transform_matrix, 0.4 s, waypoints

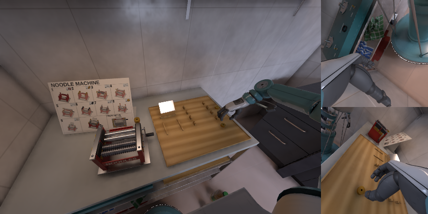R 426 -513 883, 0 0 -100, 33 94 1, 40, tips 15 19 125, 24 74 126, 6 74 125. L 25 336 610, -38 27 -89, -88 21 43, 96, tips 15 12 123, 21 -106 124, 4 -106 125. Base. Head -17 43. Camera 150 -25 1359, 69 -22 -69, -30 -95 0
right matrix: -0.943 0.333 0.003 0.426 0.333 0.943 0.005 -0.513 -0.001 0.006 -1.000 0.883; gripper: 0.040; thumb: 0.015 0.019 0.125; index: 0.024 0.074 0.126; middle: 0.006 0.074 0.125
left matrix: -0.300 -0.877 -0.376 0.025 -0.941 0.207 0.268 0.336 -0.157 0.434 -0.887 0.610; gripper: 0.096; thumb: 0.015 0.012 0.123; index: 0.021 -0.106 0.124; middle: 0.004 -0.106 0.125
base: 0.000 0.000 0.000
head: -0.302 0.759

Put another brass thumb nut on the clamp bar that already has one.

right matrix: -0.942 0.335 0.001 0.421 0.335 0.942 0.001 -0.518 -0.001 0.001 -1.000 0.878
left matrix: -0.303 -0.880 -0.366 0.025 -0.941 0.215 0.262 0.336 -0.152 0.424 -0.893 0.610
